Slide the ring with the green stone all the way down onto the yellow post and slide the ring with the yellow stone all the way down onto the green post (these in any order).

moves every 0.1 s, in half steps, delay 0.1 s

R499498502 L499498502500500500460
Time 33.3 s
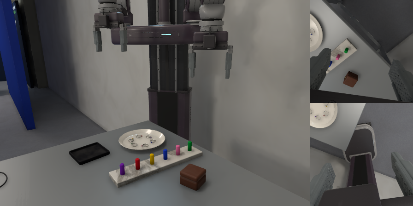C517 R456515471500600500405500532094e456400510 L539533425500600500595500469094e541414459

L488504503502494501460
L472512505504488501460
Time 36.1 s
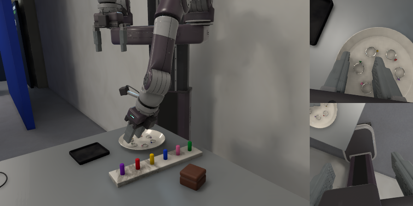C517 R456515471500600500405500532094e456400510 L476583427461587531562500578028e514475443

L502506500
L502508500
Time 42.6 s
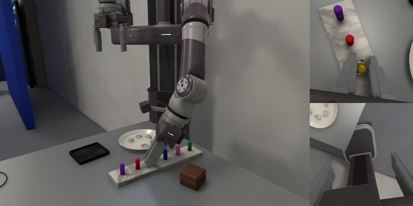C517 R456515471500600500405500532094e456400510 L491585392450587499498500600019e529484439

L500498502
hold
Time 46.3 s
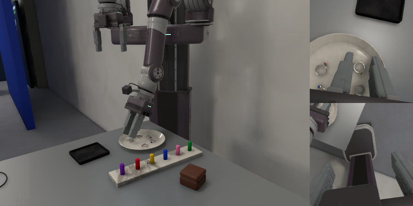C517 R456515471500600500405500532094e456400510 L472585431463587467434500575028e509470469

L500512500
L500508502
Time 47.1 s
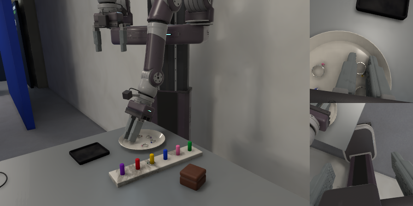C517 R456515471500600500405500532094e456400510 L472587431463587467434500575019e508472469

hold
L500498502500500500492
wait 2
L506478499
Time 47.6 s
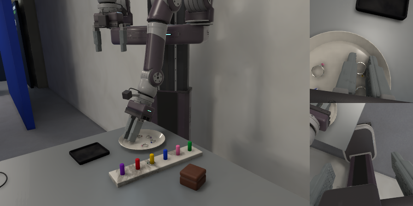C517 R456515471500600500405500532094e456400510 L472587431463587467434500575019e508472469

L514458497
L534446487
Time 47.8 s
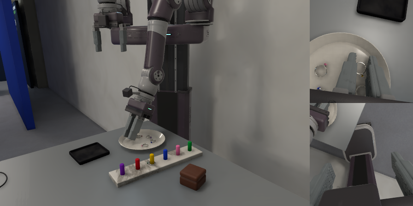C517 R456515471500600500405500532094e456400510 L473583431462587467434500575019e509468469

L554442476
L570450468
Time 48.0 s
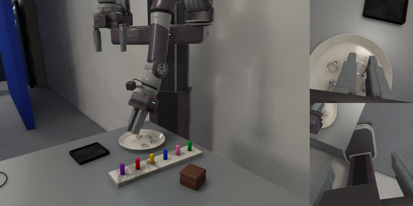C517 R456515471500600500405500532094e456400510 L479576428462587467434500575019e513461467

L579464463
L585476462
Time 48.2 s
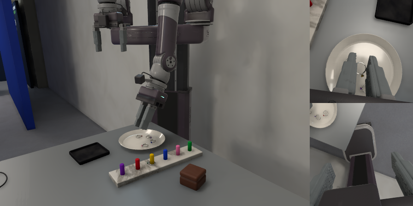C517 R456515471500600500405500532094e456400510 L490571423462587467434500575019e519457463

L585484462500498500500
L587492461
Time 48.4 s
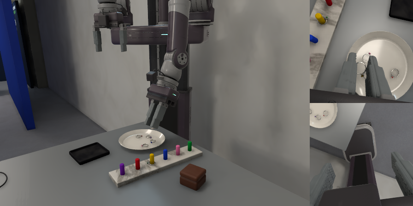C517 R456515471500600500405500532094e456400510 L499570418462586467434499575019e526455459

L587498461
L587506461
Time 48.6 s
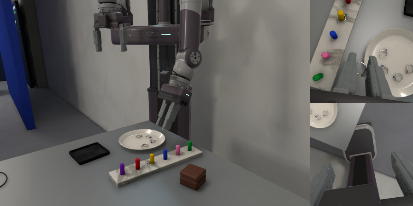C517 R456515471500600500405500532094e456400510 L507570415462586467434499575019e533455455

L581514463
L558518475
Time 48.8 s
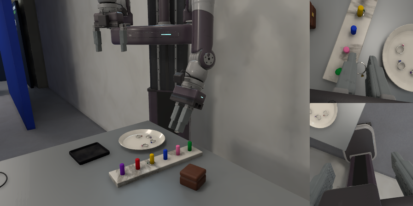C517 R456515471500600500405500532094e456400510 L516572411462586467434499575019e540456451

L534518487
L515510494
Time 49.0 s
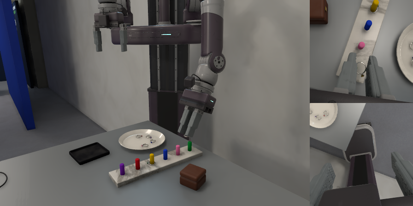C517 R456515471500600500405500532094e456400510 L520574409462587467434499575019e543459450

hold
hold
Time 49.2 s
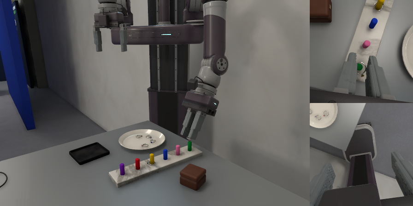C517 R456515471500600500405500532094e456400510 L521575408463587467434500575019e543459450

hold
L500500502
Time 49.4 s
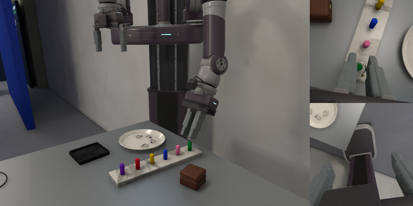C517 R456515471500600500405500532094e456400510 L520575408463587467434500575019e543459450

L500504502
L499508502
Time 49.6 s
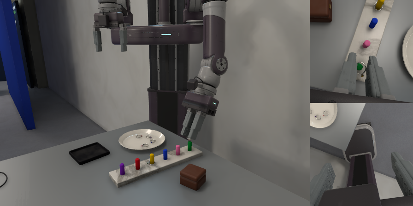C517 R456515471500600500405500532094e456400510 L521576409463587467434500575019e543460450

L498508500
L500506500
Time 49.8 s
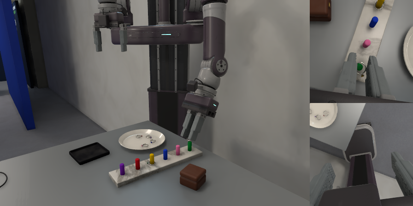C517 R456515471500600500405500532094e456400510 L520576408462587467434500575019e543461450

L500508502
L499508502
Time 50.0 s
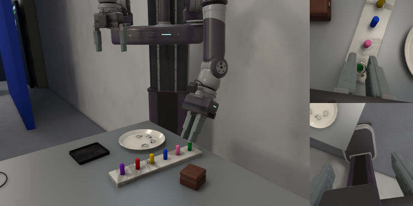C517 R456515471500600500405500532094e456400510 L521578408462587467434500575019e543462450

L499506502
L500508502
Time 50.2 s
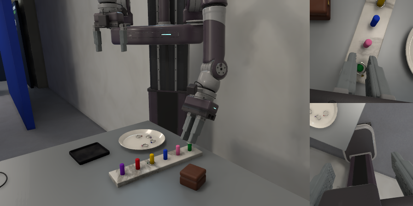C517 R456515471500600500405500532094e456400510 L520579408463587467434500575019e543463450

L500508502
L500508502
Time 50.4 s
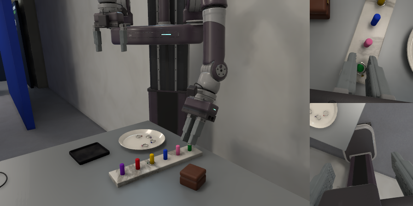C517 R456515471500600500405500532094e456400510 L521580408462587467434500575019e543464449

L499508502
L499508502
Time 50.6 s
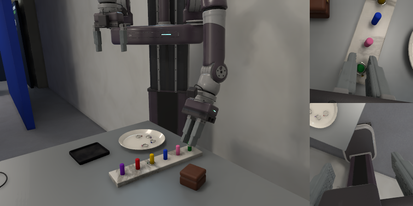C517 R456515471500600500405500532094e456400510 L520581408462587467434500575019e543465449

L500508502
L500508502
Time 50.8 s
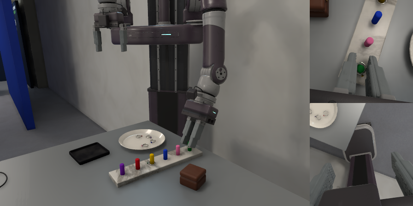C517 R456515471500600500405500532094e456400510 L520582408462587467434500575019e543467449

L499508504
L499508504
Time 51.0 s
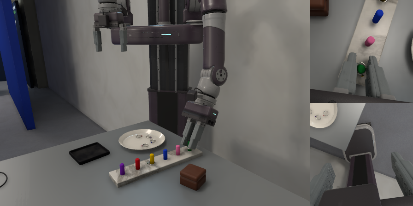C517 R456515471500600500405500532094e456400510 L520583408462587467434500575019e543468449

L500506502
L500504502
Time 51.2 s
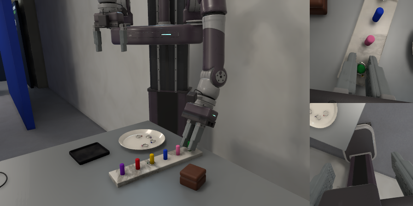C517 R456515471500600500405500532094e456400510 L521584408462587467434500575019e543469449

L500504502
L499504502
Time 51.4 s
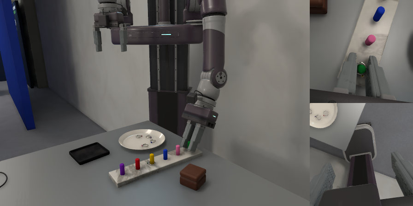C517 R456515471500600500405500532094e456400510 L521585408462587467434500575019e543469449

L499504502
L499498502
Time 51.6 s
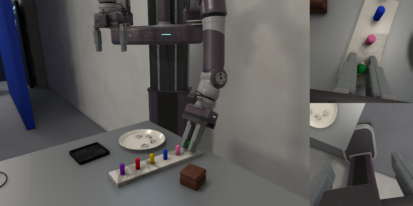C517 R456515471500600500405500532094e456400510 L521585408463586467434500575019e543469449

hold
hold
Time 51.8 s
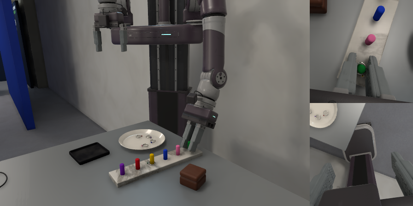C517 R456515471500600500405500532094e456401510 L520585408463587467434500575019e543469449

L500498502
hold
hold
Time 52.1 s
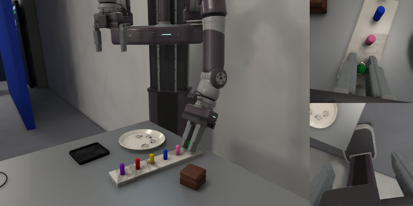C517 R456515471500600500405500532094e456400510 L521585408462587467434500575019e543469449

L499498502500500500510
L499498502500500500509
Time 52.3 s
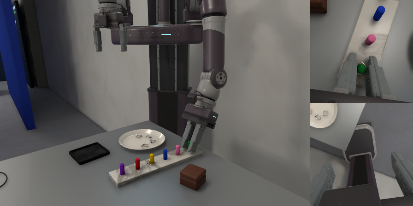C517 R456515471500600500405500532094e456400510 L520585408462587467434500575029e543469449

hold
hold
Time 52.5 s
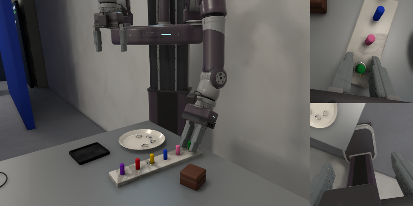C517 R456515471500600500405500532094e456400510 L520585408463587467434500575028e543469449

L500488502
L500472502
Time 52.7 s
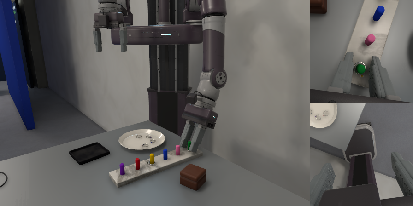C517 R456515471500600500405500532094e456400510 L521584408463587467434500575028e543468449

L499454502
L498438500
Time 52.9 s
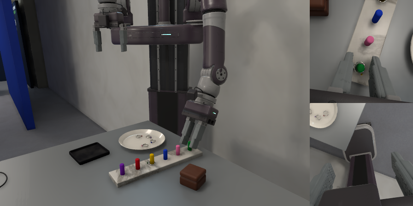C517 R456515471500600500405500532094e456400510 L521579408463587467433500575028e543464450

L502424500
L510418498
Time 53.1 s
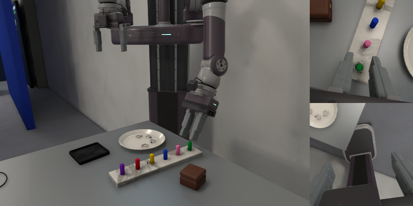C517 R456515471500600500405500532094e456400510 L521571408463587467433500575028e543456451

L514420497
L514432497
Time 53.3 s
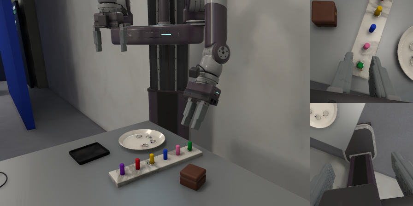C517 R456515471500600500405500532094e456400510 L523562408463587466433500575028e544448452

L510456498
L504480501
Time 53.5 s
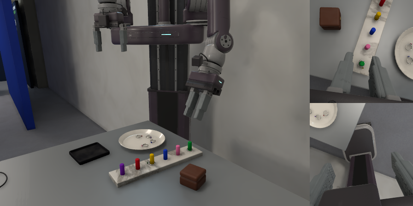C517 R456515471500600500405500532094e456400510 L524557407463587467433500575028e545443452

L500494502
hold
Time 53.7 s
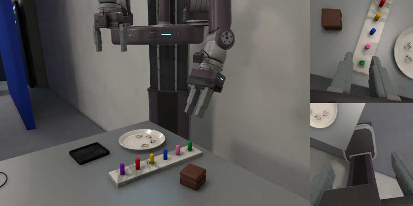C517 R456515471500600500405500532094e456400510 L524557407463587467434500575028e545442452

hold
hold
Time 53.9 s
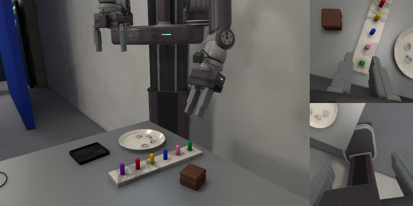C517 R456515471500600500405500532094e456400510 L524557407463587467434500575028e545442452

hold
hold
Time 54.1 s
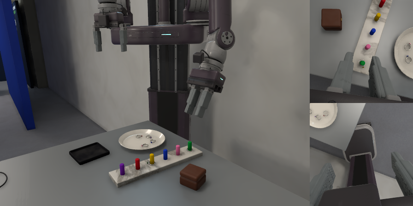C517 R456515471500600500405500532094e456400510 L524557407462587467434500575028e545442452

hold
hold
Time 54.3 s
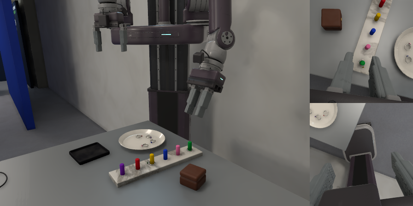C517 R456515471500600500405500532094e456400510 L524557407462587467434500575028e545442452

hold
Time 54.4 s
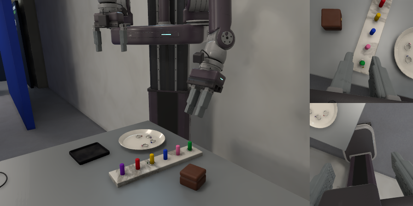C517 R456515471500600500405500532094e456400510 L524557407462587467434500575028e545442452

hold
hold
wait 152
done
